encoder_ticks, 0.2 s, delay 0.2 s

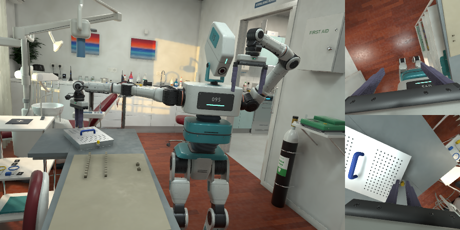R joints 90 128 -90 40 -90 90 -47, -135 -799 50, 0 0 -100, -66 -75 0, 22. L joints 156 27 -103 95 -31 104 -112, 287 104 399, 0 0 -100, 0 -100 0, 128. Torso joints 365. Base. Camera 1389 -388 497, -97 12 -21, 11 99 9
3075,3503,1024,2502,1019,3070,1519,22,3820,2358,874,3123,1699,3235,776,128,365,0,0,2048

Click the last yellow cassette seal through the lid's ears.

3046,3507,1049,2508,1028,3085,1522,22,3820,2358,874,3125,1699,3234,776,128,366,0,0,2048
